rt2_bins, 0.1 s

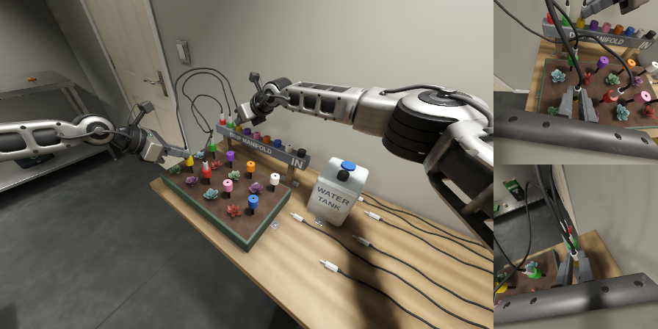R 692 25 168, 58 50 -64, 65 -76 0, 12. L 538 190 137, 50 -58 -64, -76 -65 -1, 12. Base. Head 0 40. Camera 123 0 439, 77 0 -64, 0 -100 0

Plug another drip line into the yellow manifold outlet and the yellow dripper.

0 128 128 128 128 128 128 255 128 128 128 128 129 128 255 128 128 128 128 128
